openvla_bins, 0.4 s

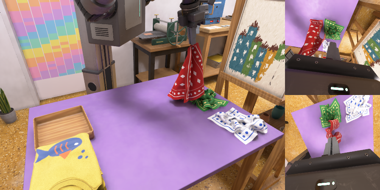R 208 -226 747, 24 77 60, 41 48 -78, 2. L 274 -321 903, 10 95 31, 91 -21 36, 0. Base. Camera 1335, 0 -85 -52

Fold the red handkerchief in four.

128 128 128 128 126 127 13 128 128 128 128 128 128 0 128 128 116
